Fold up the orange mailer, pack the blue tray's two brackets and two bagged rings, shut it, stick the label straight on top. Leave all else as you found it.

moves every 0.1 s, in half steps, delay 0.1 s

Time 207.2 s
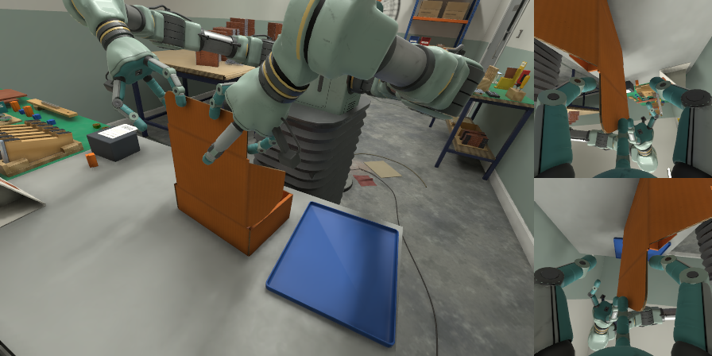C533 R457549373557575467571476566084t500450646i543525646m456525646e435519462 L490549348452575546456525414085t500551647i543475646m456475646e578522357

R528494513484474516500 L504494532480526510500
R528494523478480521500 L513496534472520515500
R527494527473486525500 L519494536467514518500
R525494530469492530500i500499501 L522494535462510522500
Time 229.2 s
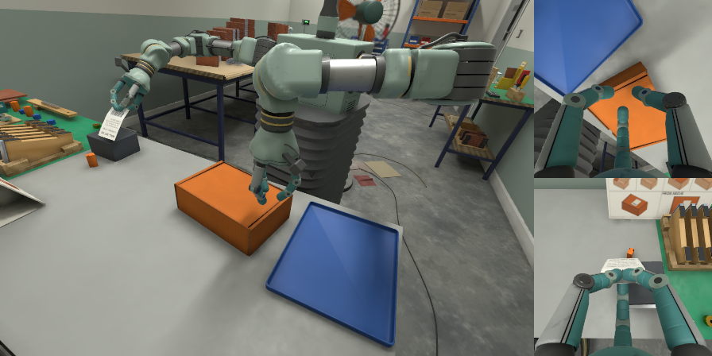C533 R388579456465564432438539568001t500491645i507503645m492504646e434538564 L512583356500600500440500420030t500523647i520488647m480488647e582518357

R542488380505504496500e443458383
R548488384505504496500
R555488389504506498500
R564490396504506498500
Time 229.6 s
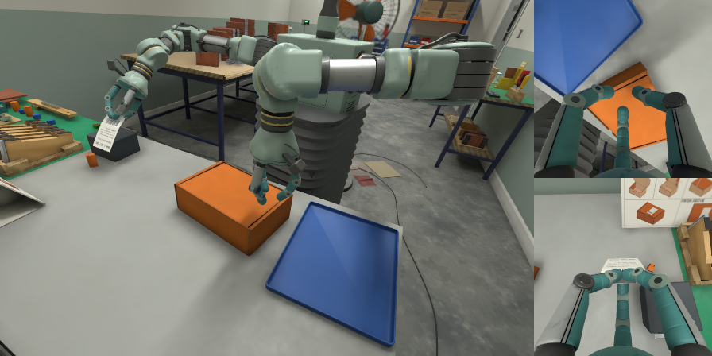C533 R396578434465567435440537571001t500491645i507503645m492504646e424531545 L512583356500600500440500420030t500523647i520488647m480488647e582518357

R574492403504504498500
R584492410505504496500e482472384
R593492414505504496500e490466380
R598494418505506496500
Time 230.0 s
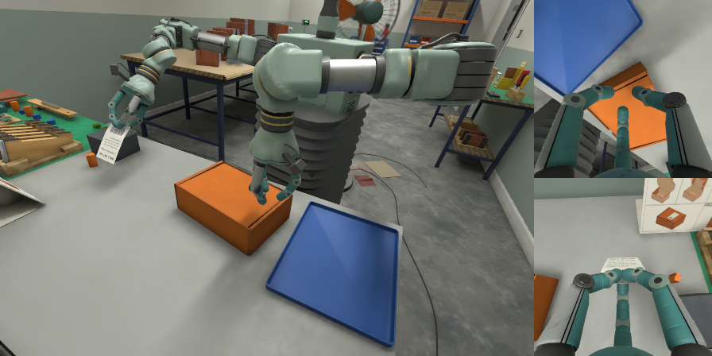C533 R409577417464570438443536574001t500491645i507503645m492504646e419526525 L512583356500600500440500420030t500523647i520488647m480488647e582518357

R600494419505506496500
R602492423505504496500
R604492430504504498500i497499498
R607494439504504498500e528474378
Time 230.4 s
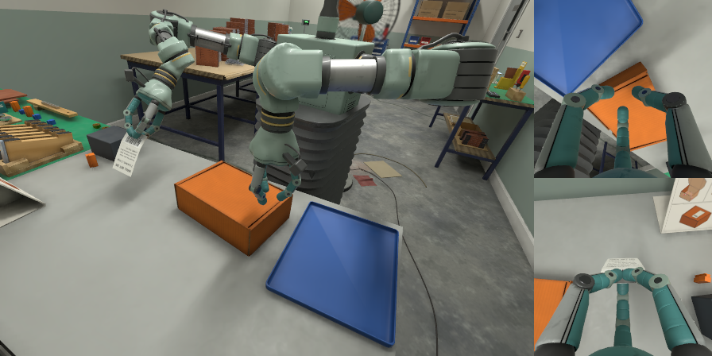C533 R426576403464573442447535577001t500491645i507503645m492504646e420520503 L512583356500600500440500420030t500523647i520488647m480488647e582518357

R612494447505504496500m503499499e535472382
R616492458505504496500e540472389
R619492467505504496500i498500499e546474395
R624490478505504496500
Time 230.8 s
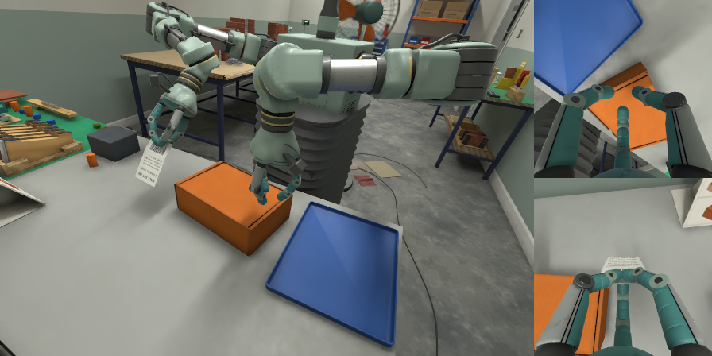C533 R446576393464575445449534579001t500491645i507503645m492505646e425515483 L512583356500600500440500420030t500523647i520488647m480488647e582518357

R625492484505504496500
R627490488505504496500
R626490489505504496500
R623490490505504496500
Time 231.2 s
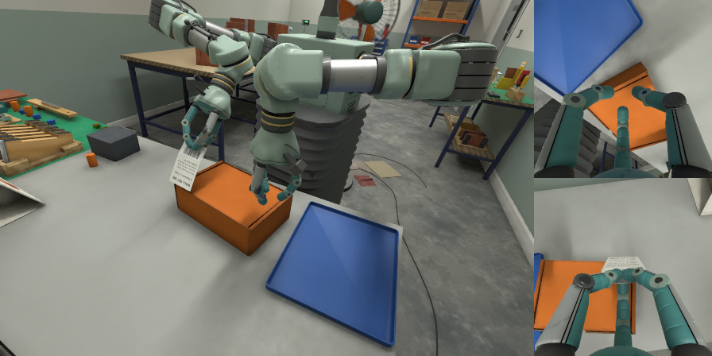C533 R468575390464578448452532582001t500491645i507503645m492505646e435510465 L512583356500600500440500420030t500523647i520488647m480488647e582518357

R615492491505504496500
R589494492504504498500
R561496497
R530496499
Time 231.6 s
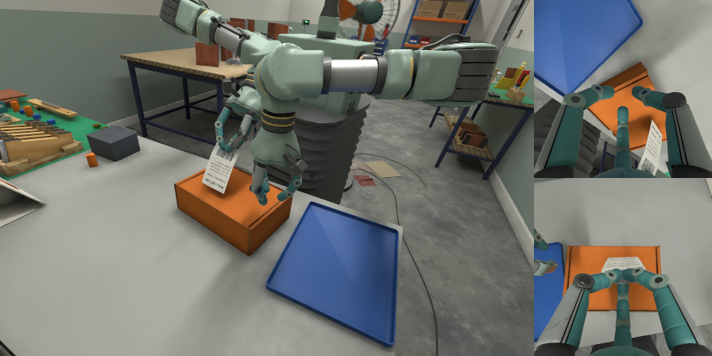C533 R487574388463580452455530584001t500491645i507503645m492505646e449507450 L512583355500600500440500420030t500523647i520488647m480488647e582518357

hold
hold
hold
L500498503
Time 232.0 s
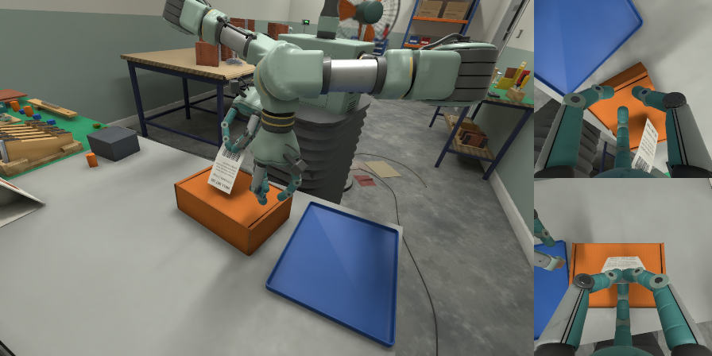C533 R490574388463580452455530584001t500491645i507503645m492505646e452506448 L512583355500600500440500420030t500523647i520488647m480488647e582518357

R500498503
hold
R499498504
R498500506
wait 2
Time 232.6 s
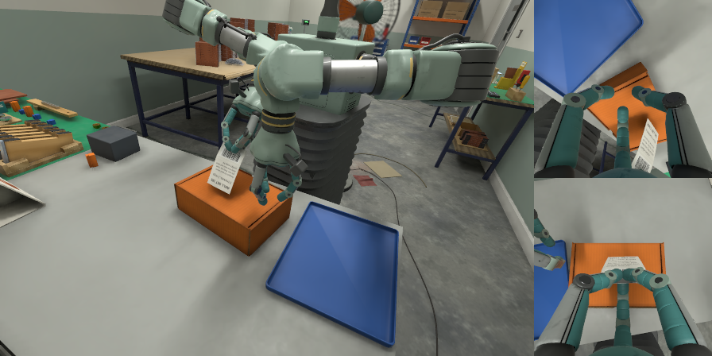C533 R490574388464580452455530584001t500491645i507503645m492505646e452506448 L512583355500600500440500420030t500523647i520488647m480488647e582518357

hold
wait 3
R499504504 L491498509
R501512506497502500500 L478502516
R504528508496502499500 L458506531
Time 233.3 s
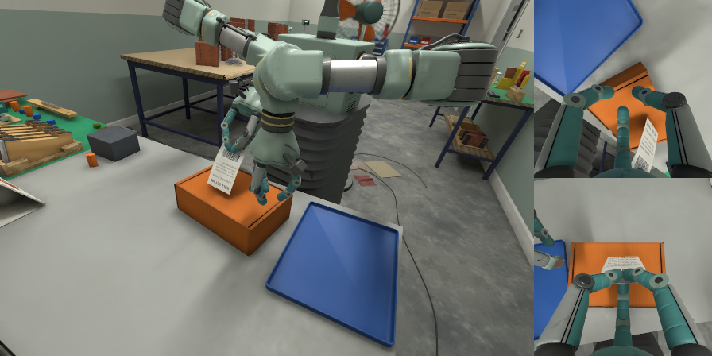C533 R490574388463580452455530584001t500491645i507503645m492505646e452506448 L511583356500600500440500420030t500523647i520488647m480488647e582518357

R505540511493504500500 L441510541
R506550512 L430512550
R508552513494504501500 L428512549
R510552514e511524481 L444510541
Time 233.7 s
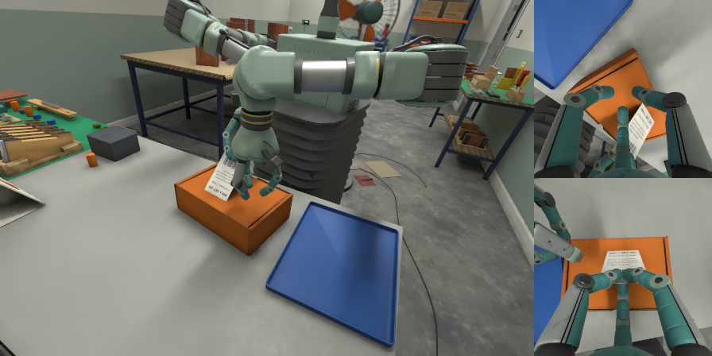C533 R490582390463578450457533584001t500491645i507503645m492505646e452510446 L501585363500600500440500420030t500523647i520488647m480488647e573519358

R510546514e514512483 L462504529
R509540511m503498498e512512487 L481500516
R509534509e508518489
R504526508
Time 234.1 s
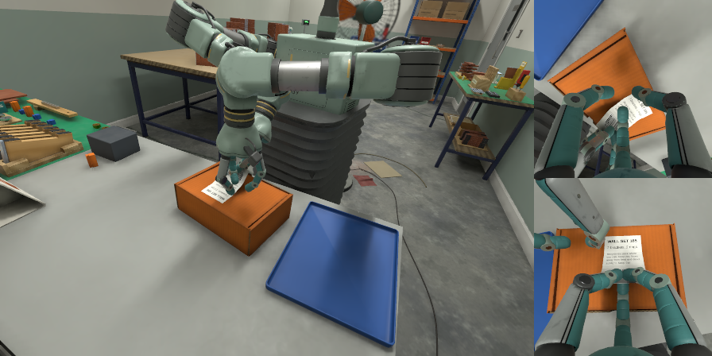C533 R492590392462577449457534584001t500491645i507503645m492505646e455513442 L494587367500600500440500420030t500523647i520488647m480488647e564521361

R501518506
hold
R500502503
hold
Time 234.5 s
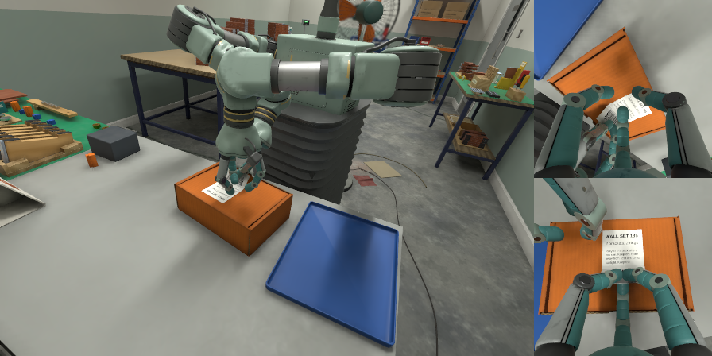C533 R492594392462577449457534584001t500491645i507503645m492504646e456516441 L494587367500600500440500420030t500523647i520488647m480488647e564521361

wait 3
L499498504
hold
hold
L493502510
L486508517
